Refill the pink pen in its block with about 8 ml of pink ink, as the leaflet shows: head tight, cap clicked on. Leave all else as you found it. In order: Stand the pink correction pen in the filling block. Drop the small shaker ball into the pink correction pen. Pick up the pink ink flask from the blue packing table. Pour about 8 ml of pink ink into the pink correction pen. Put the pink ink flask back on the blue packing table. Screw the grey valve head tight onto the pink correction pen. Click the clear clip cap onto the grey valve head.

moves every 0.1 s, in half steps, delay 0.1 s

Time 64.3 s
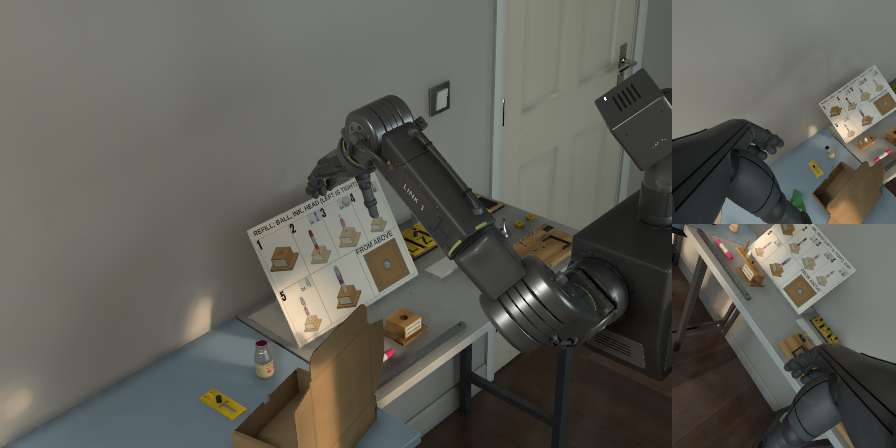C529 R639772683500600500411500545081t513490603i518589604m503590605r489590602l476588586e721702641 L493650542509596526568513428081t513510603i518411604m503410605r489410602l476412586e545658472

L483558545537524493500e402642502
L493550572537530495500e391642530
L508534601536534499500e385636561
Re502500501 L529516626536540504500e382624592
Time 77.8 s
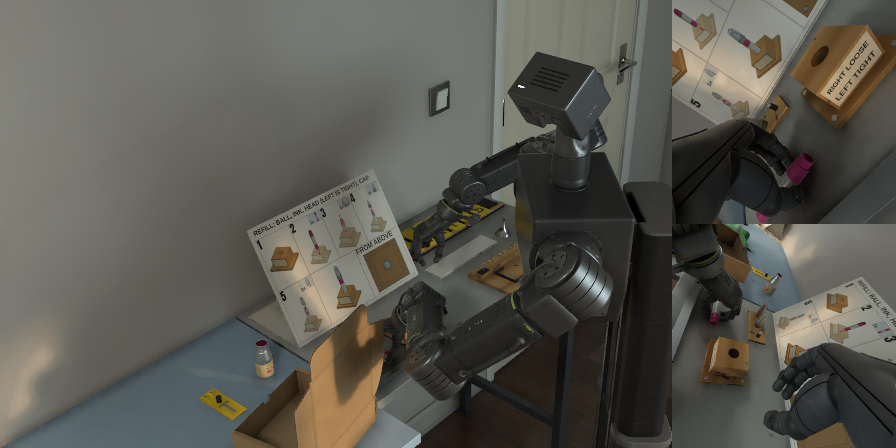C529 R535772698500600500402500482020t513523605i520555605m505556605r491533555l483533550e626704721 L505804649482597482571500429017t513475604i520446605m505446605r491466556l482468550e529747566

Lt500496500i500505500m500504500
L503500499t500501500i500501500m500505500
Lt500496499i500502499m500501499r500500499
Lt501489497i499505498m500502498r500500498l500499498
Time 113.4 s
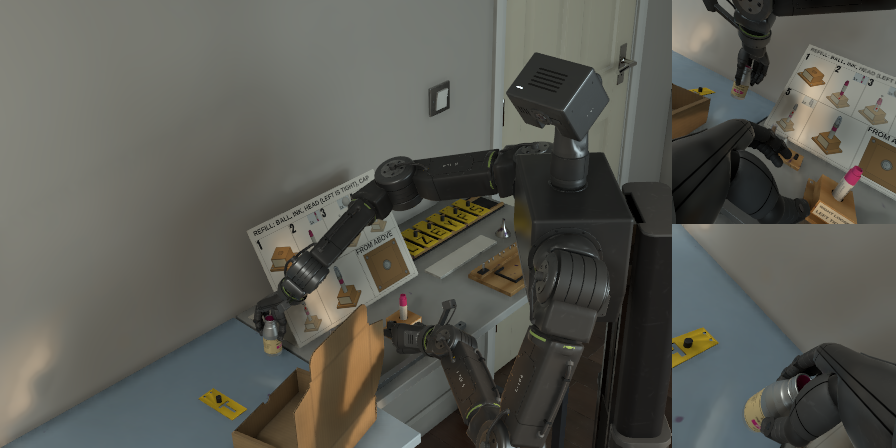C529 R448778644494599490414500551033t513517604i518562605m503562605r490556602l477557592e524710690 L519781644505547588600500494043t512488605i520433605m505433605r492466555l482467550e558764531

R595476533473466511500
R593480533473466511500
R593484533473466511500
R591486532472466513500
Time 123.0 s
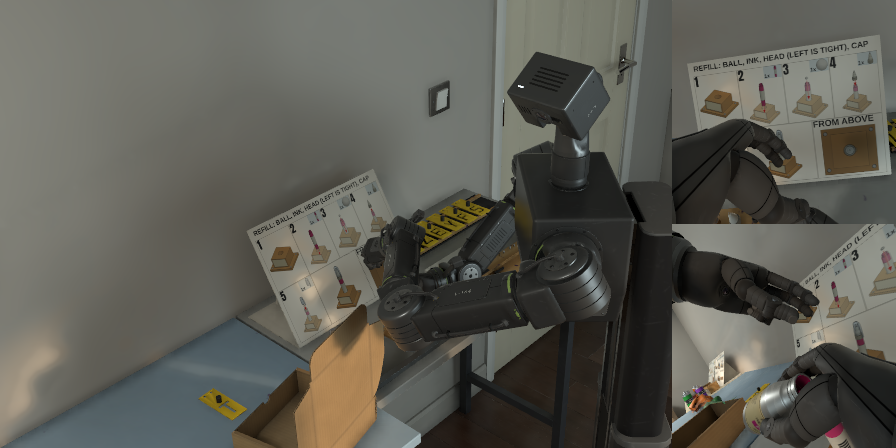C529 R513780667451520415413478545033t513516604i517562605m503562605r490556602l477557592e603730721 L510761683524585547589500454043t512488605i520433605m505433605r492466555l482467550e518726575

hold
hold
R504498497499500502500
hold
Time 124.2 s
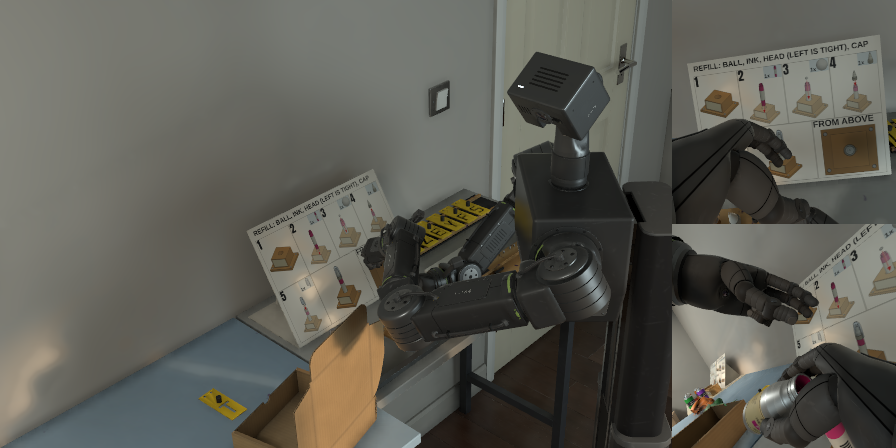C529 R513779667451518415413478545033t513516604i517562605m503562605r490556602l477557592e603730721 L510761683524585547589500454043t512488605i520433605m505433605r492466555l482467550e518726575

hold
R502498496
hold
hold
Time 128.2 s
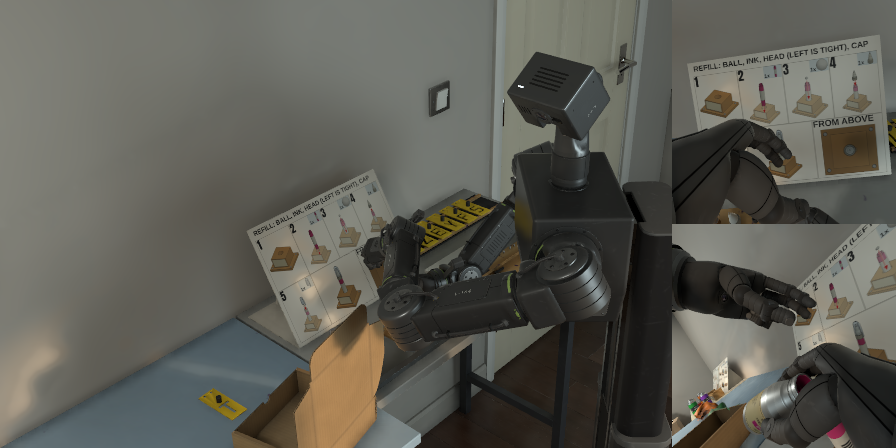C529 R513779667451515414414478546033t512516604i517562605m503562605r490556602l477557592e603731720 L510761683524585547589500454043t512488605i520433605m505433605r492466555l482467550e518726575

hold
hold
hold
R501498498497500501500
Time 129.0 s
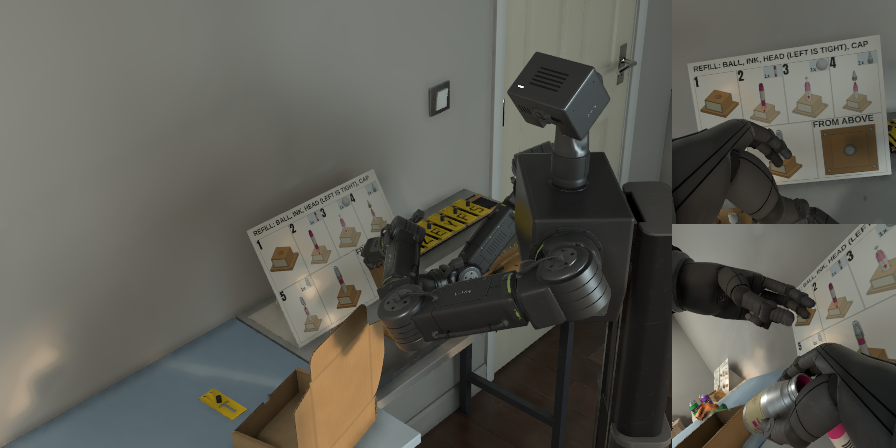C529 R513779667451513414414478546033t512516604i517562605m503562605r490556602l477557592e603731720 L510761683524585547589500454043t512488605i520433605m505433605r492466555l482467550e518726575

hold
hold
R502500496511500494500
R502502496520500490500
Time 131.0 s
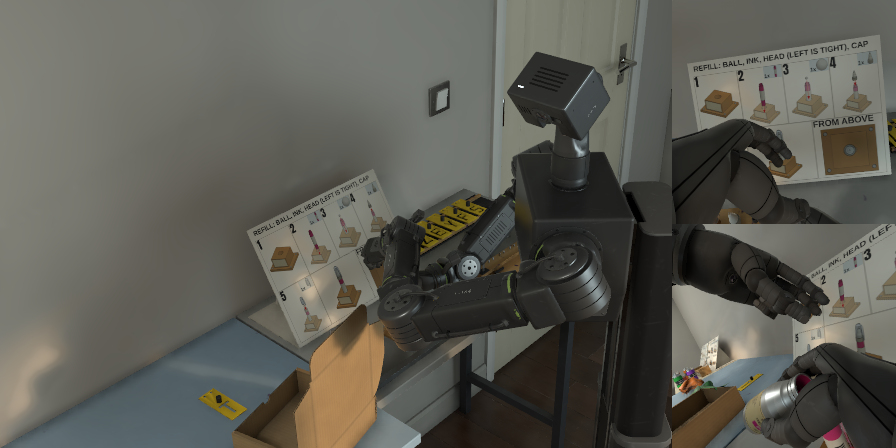C529 R513780667454533418412479541033t512516604i517562605m503562605r490556602l477557592e604727722 L510761683524585547589500454043t512488605i520433605m505433605r492466555l482467550e518726575

hold
R503498499495502502500
R503496499490502507500
R503496499485500508500
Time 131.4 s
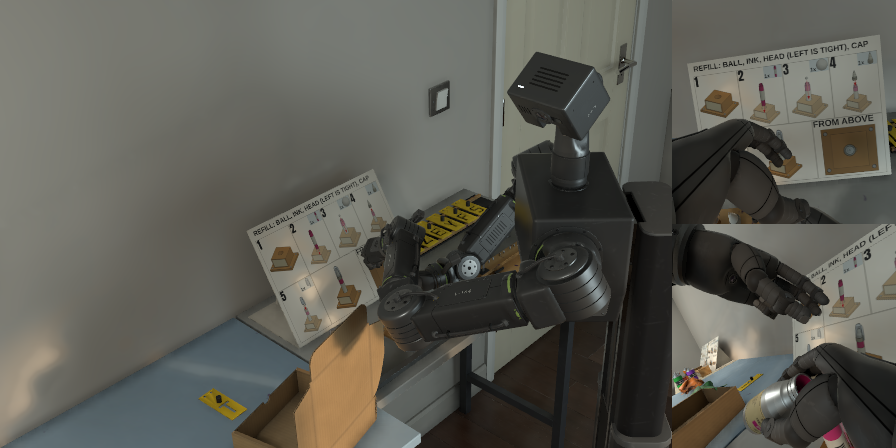C529 R513780667453531417412479543033t512516604i517562605m503562605r490556602l477557592e604728722 L510761683524585547589500454043t512488605i520433605m505433605r492466555l482467550e518726575

R504494497484500510500
R504496497484500510500
R504496497484500510500
hold
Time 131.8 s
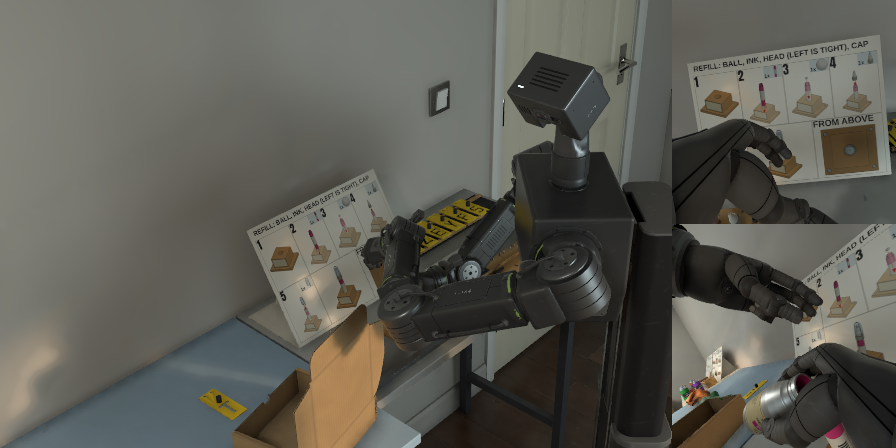C529 R513780667451522415413478544033t512516604i517562605m503562605r490556602l477557592e603730721 L509761683524585547589500454043t512488605i520433605m505433605r492466555l482467550e518726575

hold
hold
hold
hold
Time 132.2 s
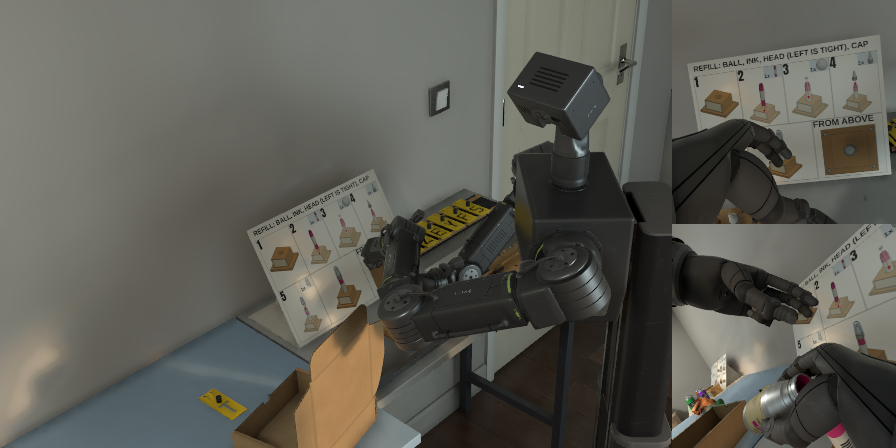C529 R513779667451517415413478545033t512516604i517562605m503562605r490556602l477557592e603731720 L510761683524585547589500454043t512488605i520433605m505433605r492466555l482467550e518726575

hold
hold
R503496499497500501500
hold
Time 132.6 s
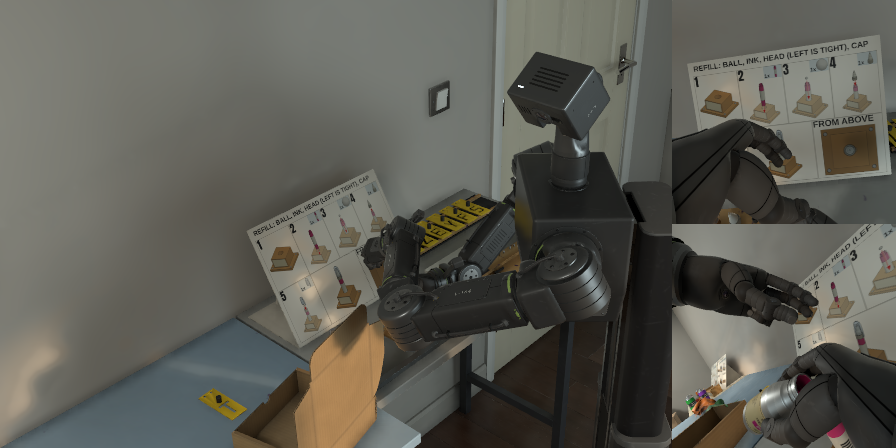C529 R513779667451517414413478545033t512516604i517562605m503562605r490556602l477557592e603731720 L510761683524585547589500454043t512488605i520433605m505433605r492466555l482467550e518726575

hold
R502498496499500502500
hold
hold
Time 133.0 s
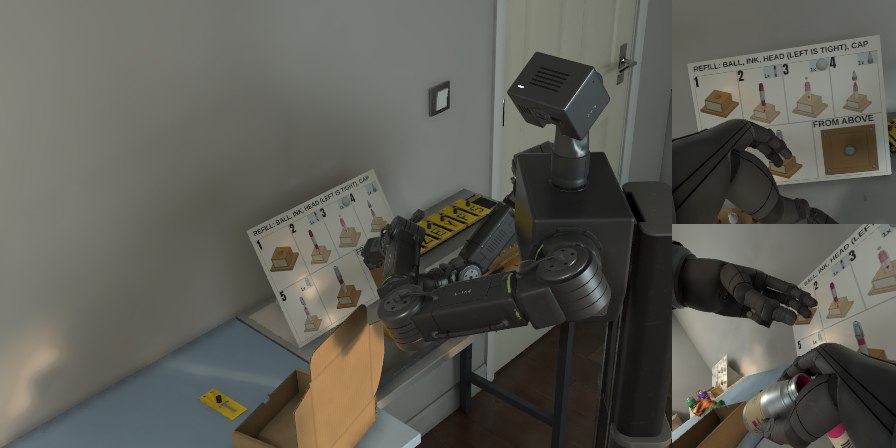C529 R513779667451516414414478545033t512516604i517562605m503562605r490556602l477557592e603731720 L510761683524585547589500454043t512488605i520433605m505433605r492466555l482467550e518726575

hold
hold
R503498499
hold
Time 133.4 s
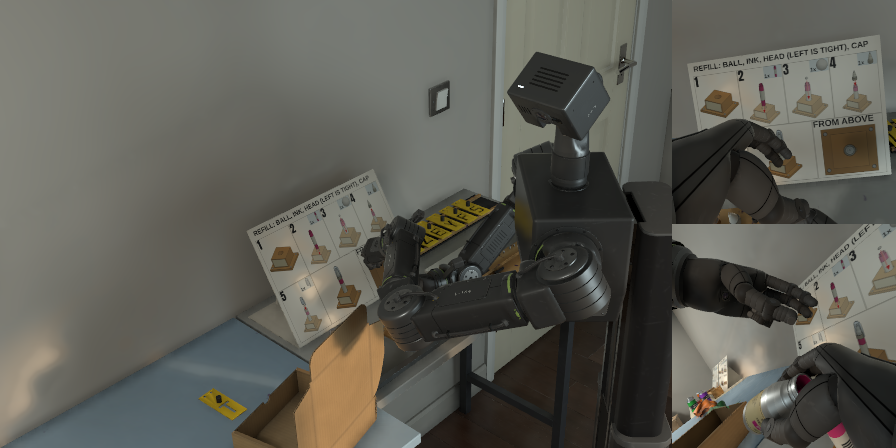C529 R513779667451516414414478545033t512516604i517562605m503562605r490556602l477557592e603731720 L510761683524585547589500454043t512488605i520433605m505433605r492466555l482467550e518726575

hold
R503498499497500501500
hold
hold
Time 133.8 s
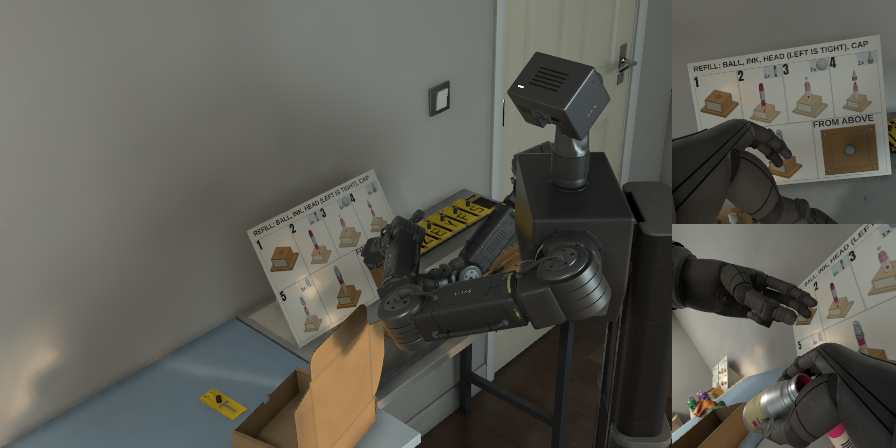C529 R514779667451515414414478545033t512516604i517562605m503562605r490556602l477557592e603731720 L510761683524585547589500454043t512488605i520433605m505433605r492466555l482467550e518726575

R502498496499500502500
hold
hold
hold
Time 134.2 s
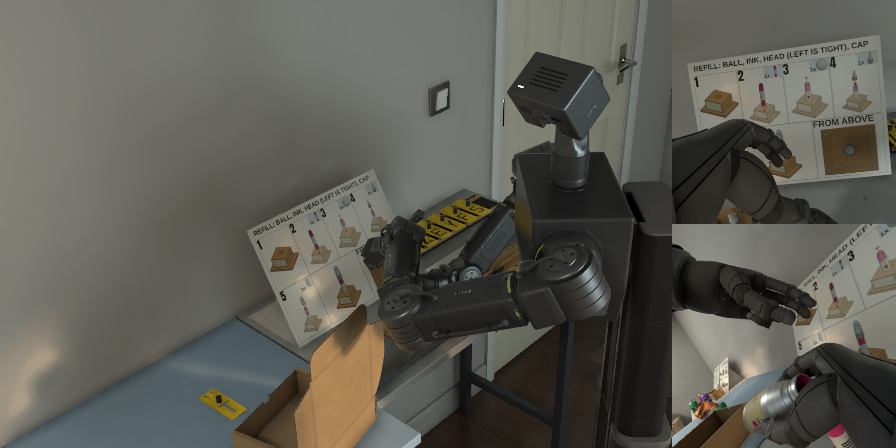C529 R513779667451514414414477546033t512516604i517562605m503562605r490556602l477557592e603731720 L510761683524585547589500454043t512488605i520433605m505433605r492466555l482467550e518726575

Rt501518496i500488497
hold
hold
hold
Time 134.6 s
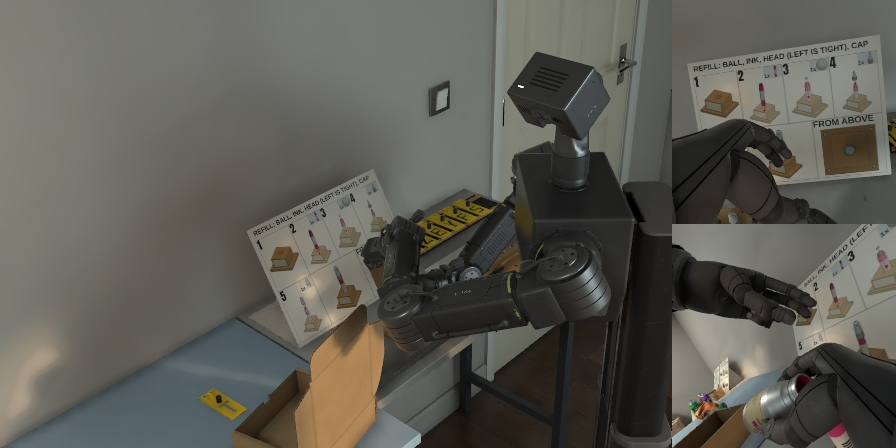C529 R513779667451514414414477546033t512516604i517561605m503562605r490556602l477557592e603731720 L510761683524585547589500454043t512488605i520433605m505433605r492466555l482467550e518726575

R503498499497500501500
hold
hold
hold
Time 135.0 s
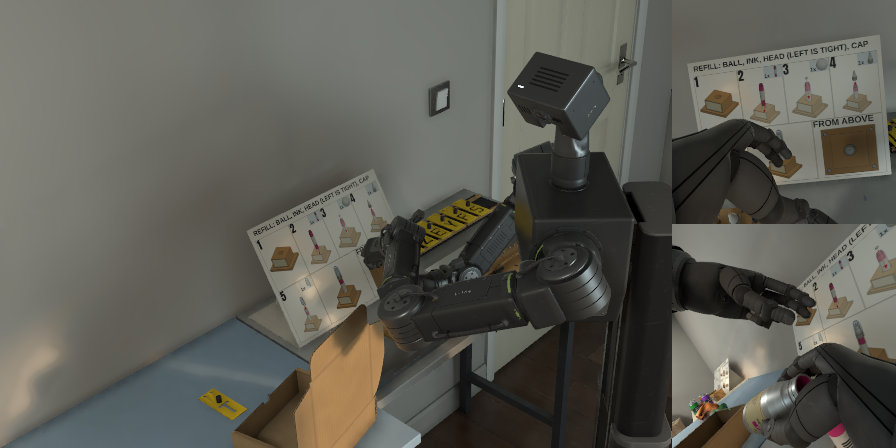C529 R514779667451513414414478546033t512516604i517561605m503562605r490556602l477557592e603731720 L510761683524585547589500454043t512488605i520433605m505433605r492466555l482467550e518726575

hold
Rt503519496
hold
hold
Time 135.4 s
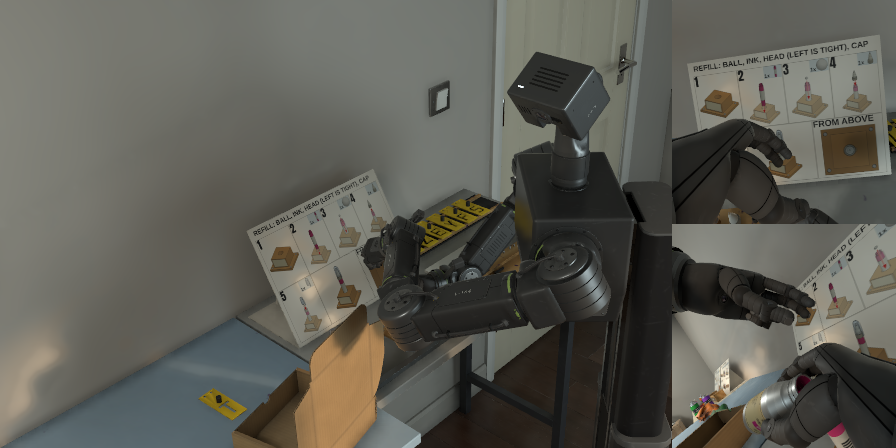C529 R514779667451513414414478546033t512516604i517561605m503561605r490556602l477557592e603732720 L510761683524585547589500454043t512488605i520433605m505433605r492466555l482467550e518726575

R502496496499500502500
R502496496497500501500
hold
hold
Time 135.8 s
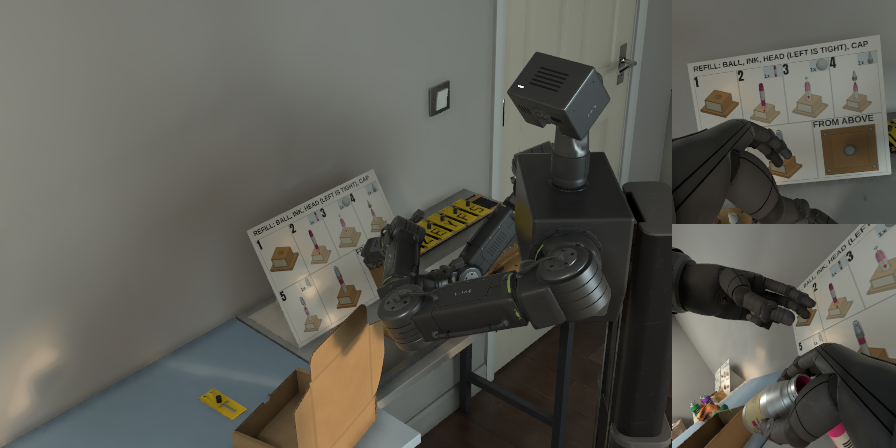C529 R514779667451512414414478546033t513516604i517561605m503561605r490556602l477557592e603732720 L510761683524585547589500454043t512488605i520433605m505433605r492466555l482467550e518726575

hold
hold
hold
hold
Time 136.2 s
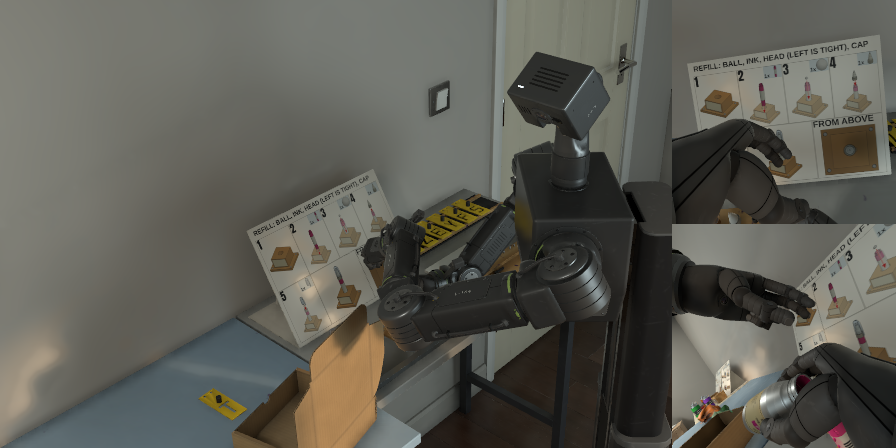C529 R514779667451512414414478546033t513516604i517561605m503561605r490556602l477557592e603732720 L510761683524585547589500454043t512488605i520433605m505433605r492466555l482467550e518726575

R501500498511500496500
R501502498520500490500
R502504496529500485500
R502504496530500483500
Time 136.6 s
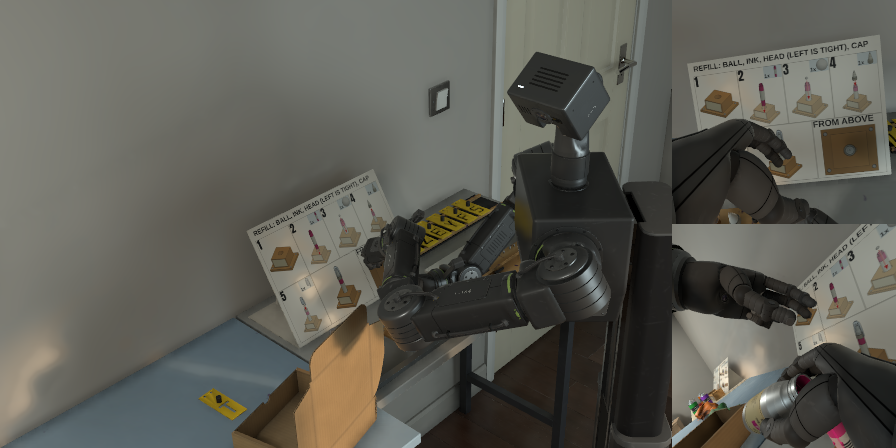C529 R513779667451519415413478545033t513516604i517561605m503561605r490556602l477557592e604730721 L509761683524585547589500454043t512488605i520433605m505433605r492466555l482467550e518726575

R502502496522500486500
R502500496512500493500
hold
hold
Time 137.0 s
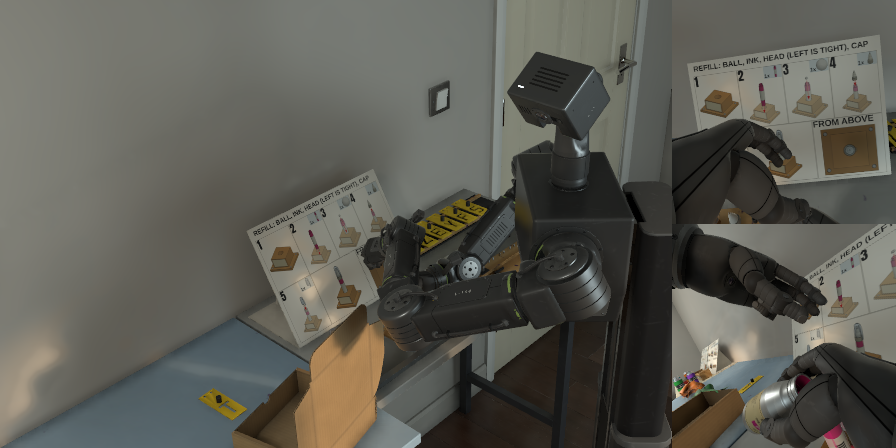C529 R513780667453532418412479542033t513516604i517561605m503561605r490556602l477557592e605728722 L510761683524585547589500454043t512488605i520433605m505433605r492466555l482467550e518726575

hold
hold
hold
hold
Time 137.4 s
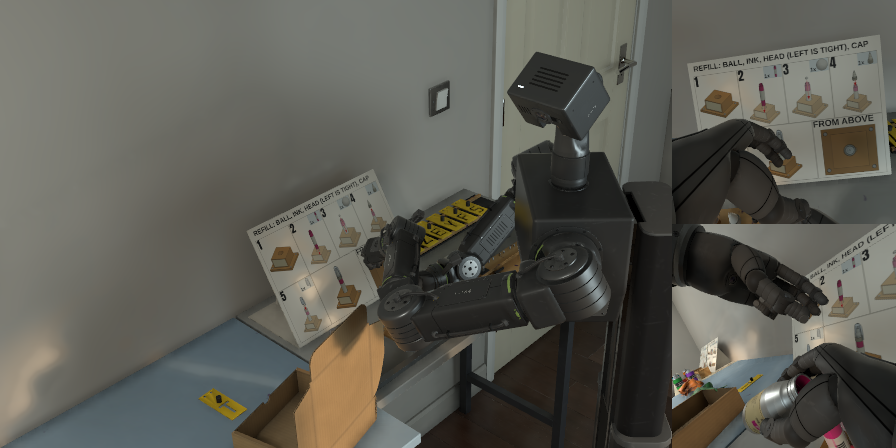C529 R513780667453532418412479542033t513516604i517561605m503561605r490556602l477557592e605728722 L510761683524585547589500454043t512488605i520433605m505433605r492466555l482467550e518726575

hold
hold
hold
L508498473505496498500t500496500i500505500m500504500
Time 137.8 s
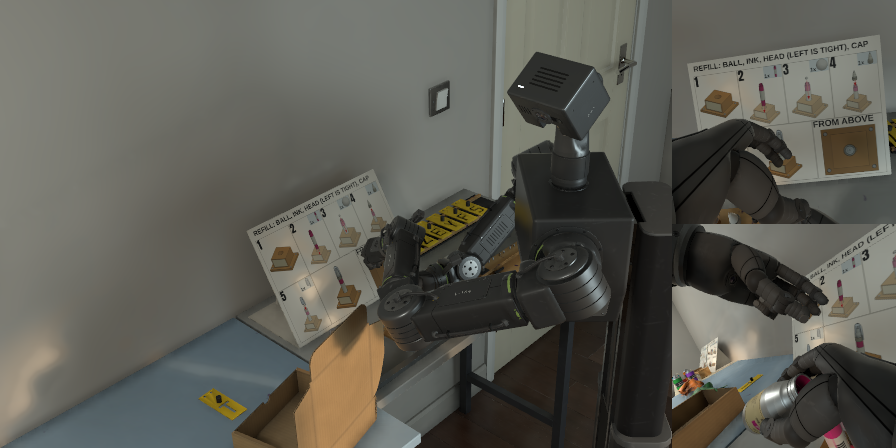C529 R513780667453532418412479542033t513516604i517561605m503561605r490556602l477557592e605728722 L510761683524585547589500454043t512488605i520433605m505433605r492466555l482467550e518726575

L515496445511490496500t501495500i499502500m500502500
R501492498508500497500 L524496407520484494500t500497500i500502500m500502500
R500484496514498493500 L529498381526480492500t500497500i500502500m500502500e507560373
R503476495520490490500 L533510368530476492500t500492499i500505499m500505499r500500499l500500499e527574358
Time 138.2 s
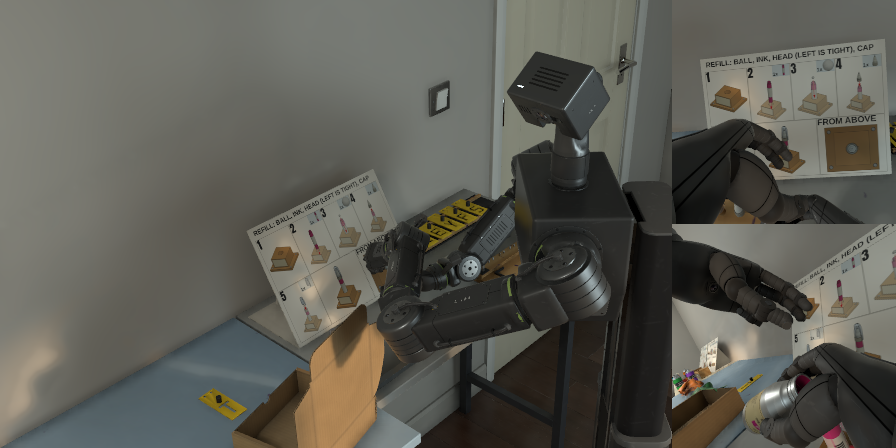C529 R513780667453534418412479542033t513516604i517561605m503561605r490556602l477557592e605727722 L511761675523581554591501459037t513485605i520435605m505435605r492466555l482467550e518733563

R504472495526480488500t501519496 L534524370536474490500t500498500i500502500m500502500r499500500l500501500e549582357
R503472495526472488500t501520495i500488497 L531544386538470489500t500502500e574592371
R497474492525466490500t501523494i500486496m501493498 L527562404539470487500
R483476490523464493500t502526493i500485496m501492498 L523576422538470489500i500499500m500499500
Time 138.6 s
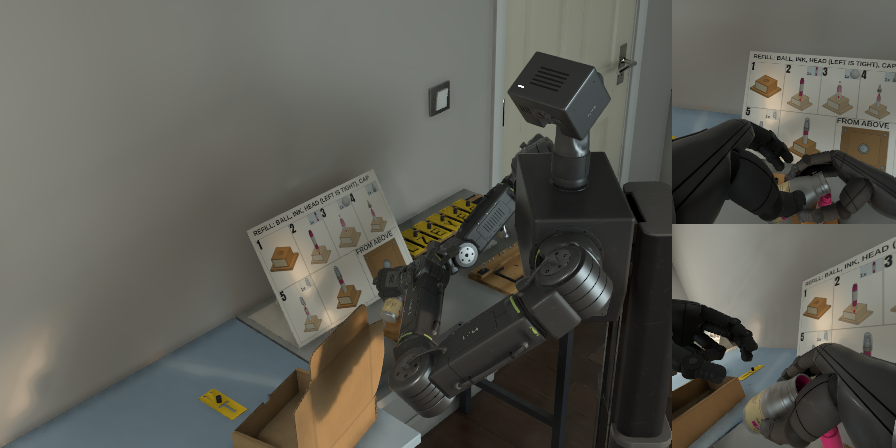C529 R514776666467549419406480527033t512516604i518561605m504561605r490556602l477557592e600717727 L516766654516566573597503476033t513483604i520438605m505438605r491466555l482468550e527746541

R470480488525462494500t503527493i499485496 L520584434538470489500
R461482488525464494500t503523494i499487496 L518578447533474491500
R457484489527466495500t503526493i499485496 L516566457528478493500
R454486490525474494500 L511544472e566532478
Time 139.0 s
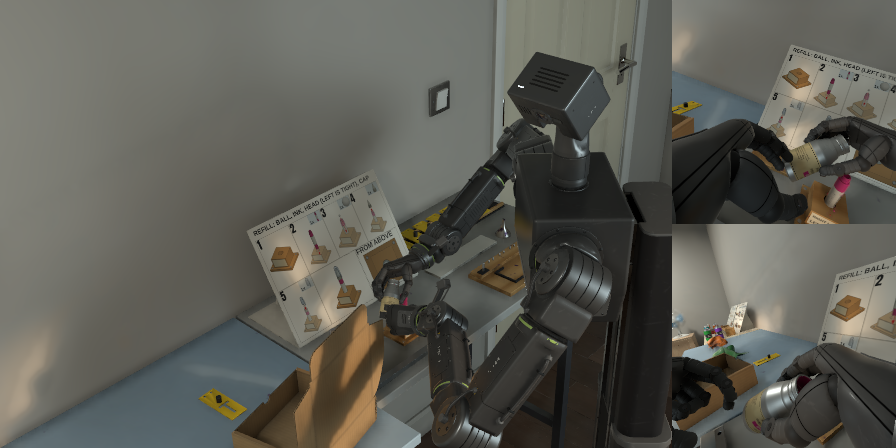C529 R510774664483558420402481507033t512516604i518561605m504562605r490556602l477557592e590711729 L518776646508552585599501490034t513484604i520437605m505437605r491466555l482468550e545759531

R452488489523484493500 L508524484510492498500e536516488
R451490486520492494500t504526493 Le512504497
R452490484520494494500
R449492481520498494500
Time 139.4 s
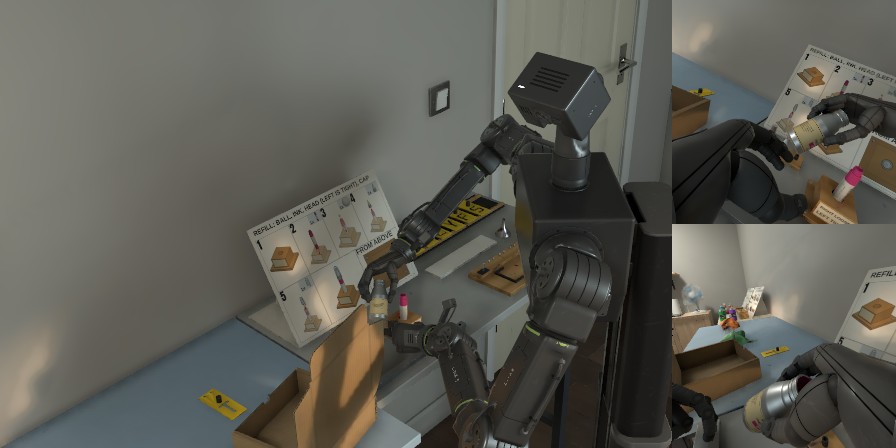C529 R502773663493568427401485495033t512516605i518561605m504562605r490556602l477557592e581709729 L519781644505547588600500494034t513484604i520437605m505437605r491466555l482468550e550760530

R444492478521504492500
R440494476522510491500
R434494476525518490500
R426496474527524489500
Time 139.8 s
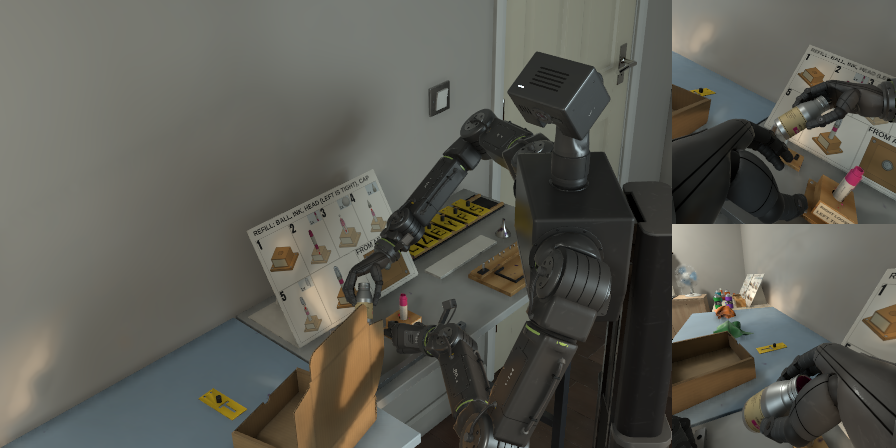C529 R493773659495575434401490496033t513516605i518561605m504562605r490556602l477557592e566702727 L519781644505547588600500495034t513484604i520437605m505437605r491466555l482468550e550760530

R421496472530530488500 L500504509504502500500
R418498468532532488500e385456444 L498512528509504500500
R417500465532534488500e392472438 L494522555519508498500
R418504464530534488500e399490433 L490530583526512497500
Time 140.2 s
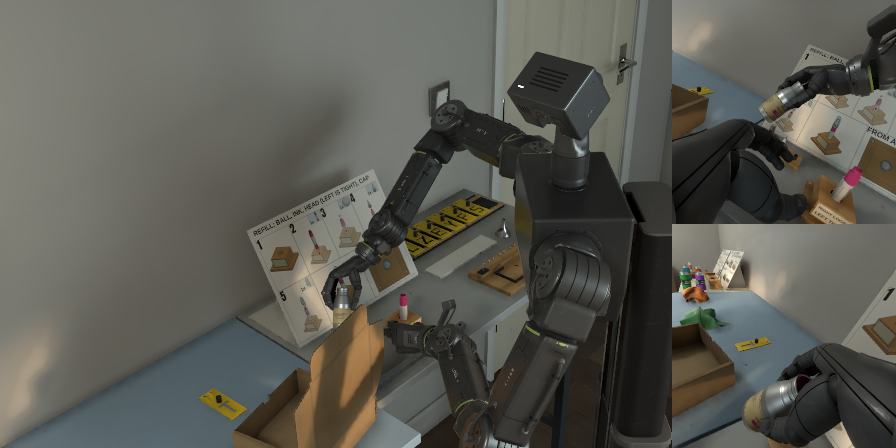C529 R480773655491585448401496511033t513516605i518561605m504562605r490556602l477557592e548694719 L518782647506545589600500493034t513484604i520437605m505437605r491466555l482468550e551762533

R417506461528534487500e406504427 L490536601530514497500e513516561
R417508461528534487500e407506416 L492536607530514497500e545524616
R416512458528534487500 L498534598526512497500e557520618
R416512458528534487500 L505526584519508498500e562516609
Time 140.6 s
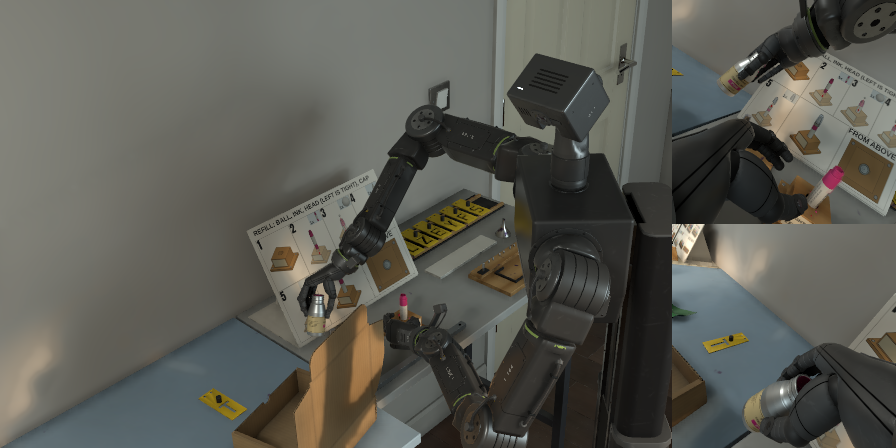C529 R466775651489593464404500529033t513516605i518561605m504562605r490556602l477557592e533694707 L516787663514529595599500486034t513484604i520437605m505437605r491466555l482468550e556766549

R415516456528534487500 L509520566512506499500e547508588
R413518455528534487500 L510512549e535502567
R411522454528534487500 L509506533e523500546
R411530454526534486500 Le512498526
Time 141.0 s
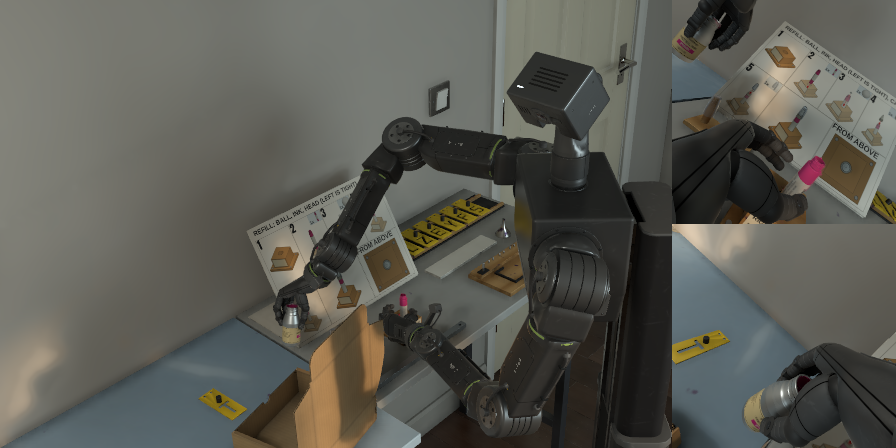C529 R452778646491598481411501546033t513516605i518561605m504562605r490556602l477557592e520695687 L517790673517523596598500482034t513484604i520437605m505437605r491466555l482468550e563767561

R423544457523530489500e460570360
R444562465517522492500e478596382
R470574475511514496500e498602415 L503500499
R488574488505508498500e507588439
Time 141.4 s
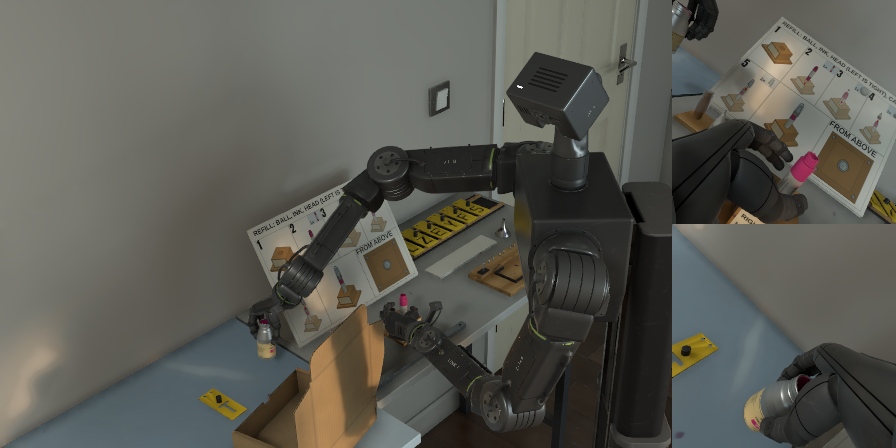C529 R438786640495600495420499560033t513516605i518561605m504562605r490556602l477557592e515707668 L518790675517523596598500482034t513484604i520437605m505437605r491466555l482468550e564767562

R500562496e508564460
R505544498e506544474
R506528496
Rt502522494i499486496
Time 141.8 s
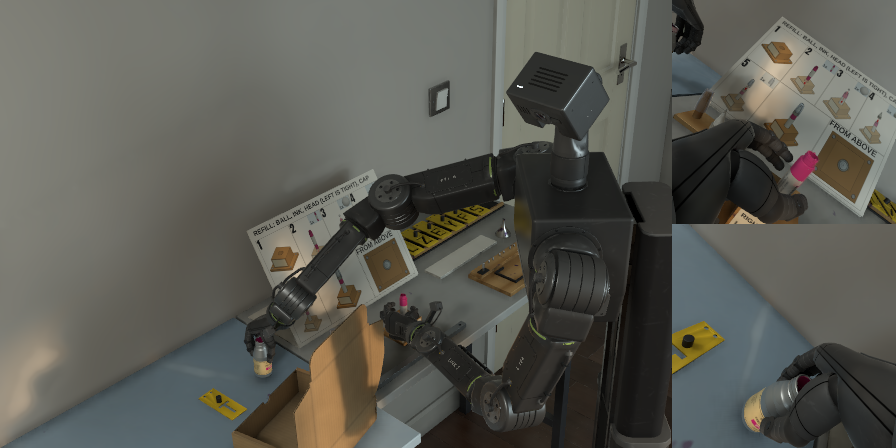C529 R438794640496600496421499561033t513516605i518561605m504562605r490556602l477557592e516715663 L518790675517523596598500482034t513484604i520437605m505437605r491466555l482468550e564767563

Rt502518496i499488497m500493498
Rt502521495i499487497m500492498
Rt502524494i499485497
Rt502526492i499484496m500491497
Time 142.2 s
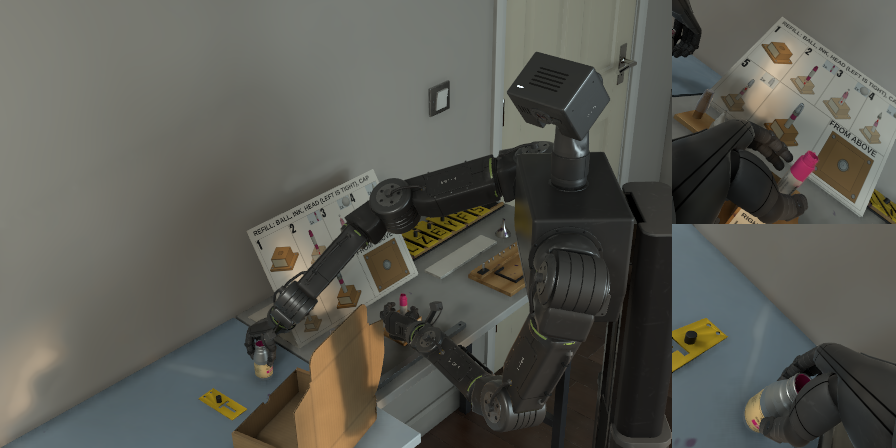C529 R438795640495600496421499561033t514516605i518562605m504562605r490556602l477557592e516715663 L518790675517523596598500482034t513484604i520437605m505437605r491466555l482468550e564767563

hold
Rt501513497i500491498m500495499 Lt500495500i500505500m500505500
Rt500499500i501500500m501500500 L503498499
R504502500t500499500i500501500m500501500r500501500l500501500 L504498500t500495500i500505500m500505500
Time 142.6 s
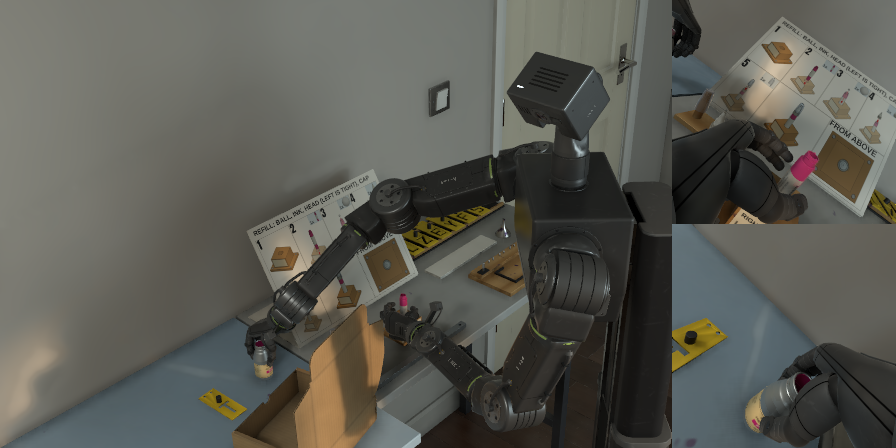C529 R438795640495600496421499561034t514515605i518562605m504562605r490556602l477557592e516715663 L518790675517523596598500482027t513481604i520441605m505441605r491466555l482468550e564767563

Rt500499500i500502500m500502500r500502500l500502500 L504500500t500496500i500505500m500505500
Rt500499500i500502500m500502500r500503500l500503500 Lt500496500i500505500m500505500
Rt500498500i500502500m500503500r500504500l500504500 Lt500496500i500505500m500505500
R503492499t499492500i500508500m500508500r500513500l500513500 Lt500496500i500505500m500505500
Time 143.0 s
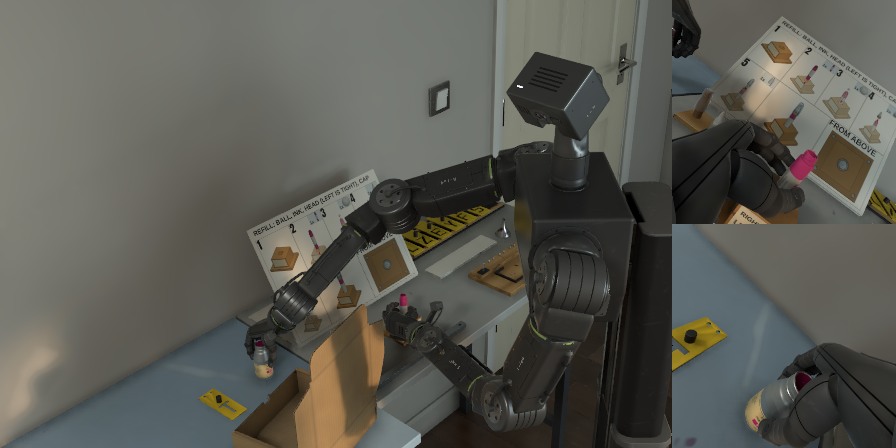C529 R438795640495600496421499561038t514514605i518565605m504564605r490558602l477560592e516715663 L518790675517523596598500482018t513477604i520446605m505446605r491466555l482468550e564767563

R503482499t499490500i500509500m500509500r500513500l501513500 Lt500496500i500505500m500505500
R503464499t499493500i500506500r500512500 Lt500499500i500503500m500501500
R503446499 Lt500491498i499505499m500505498r500500499l500499499
R503430499 Lt501482495i498509497m499509496r500500497l501500498
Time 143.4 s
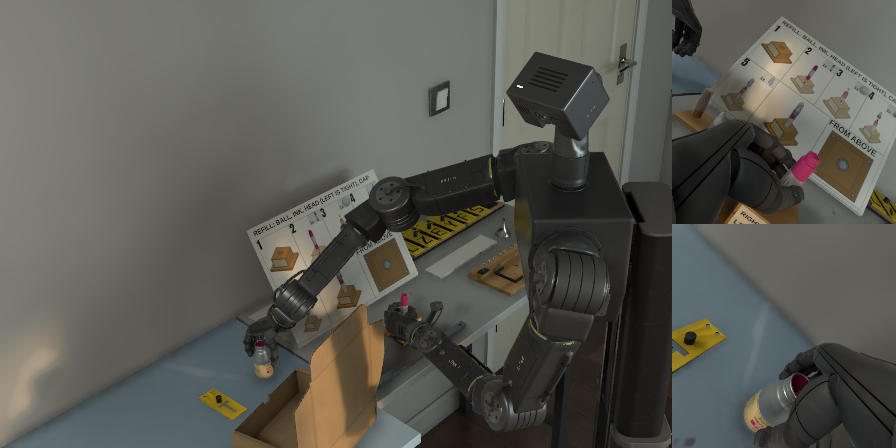C529 R438791640495600496421499561056t513505605i518573605m504573605r490573603l477573592e516712665 L518790675517523596598500482014t513476605i520449606m505449606r491466555l482467550e564767563

R503420499l500501500 Lt502477492i498511496m499511495l501500498
R503430499 Ll501500498
R503452499t500501500l500501500 Li498511496m500511495r500500498l501500498
Rl500501500 Lr500500498l500500498
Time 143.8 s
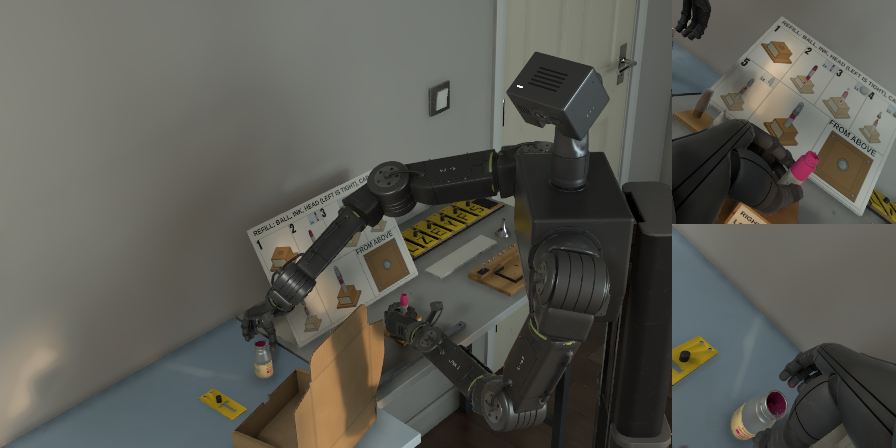C529 R438781640495600496421499561057t513504605i518573605m504574605r490574603l477574592e515706670 L518790675517523596598500482012t513474605i520450606m505450606r491466553l483467548e564767563

Lr500500498l500500498
hold
Lr500500498l500499498
hold
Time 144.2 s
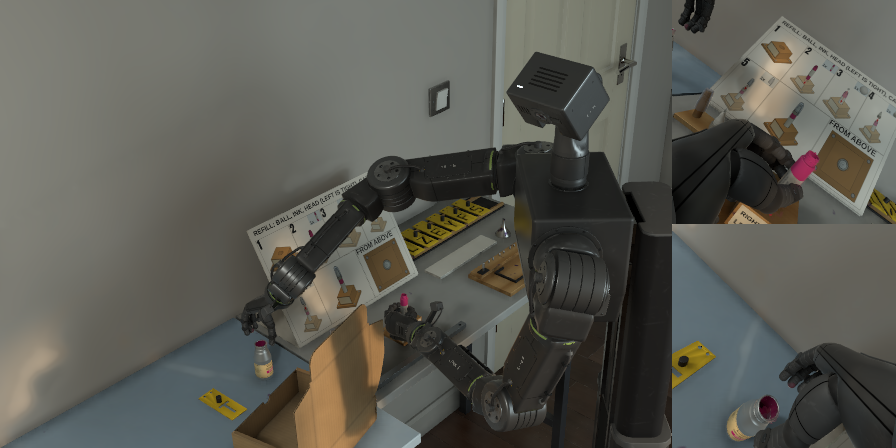C529 R438779640495600496421499561056t513505605i518573605m504574605r490574603l477575592e515705670 L518790675517523596598500482012t513474605i520450606m506450606r491466550l482467545e564767563

hold
Lr500499498l500499499
hold
hold
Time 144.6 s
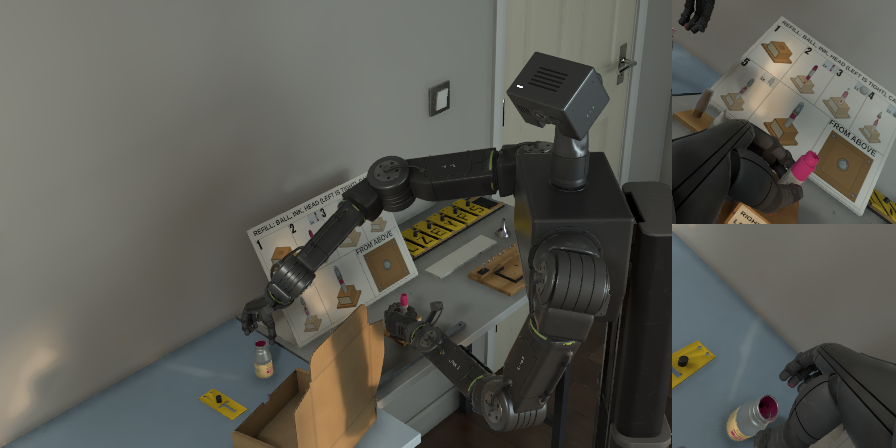C529 R438779640495600496421499561056t513505605i518573605m504574605r490574603l477575592e515705670 L518790675517523596598500482012t513474605i520450606m506450606r492466548l482466544e564767563

Rt500499500i500501500
Rt500496500i500505500m500503500r500495499l500499500
Rt500491500i501510500m500508500r500476491l502484502
Rt500487499i502511500m501512500r501462471l505463490
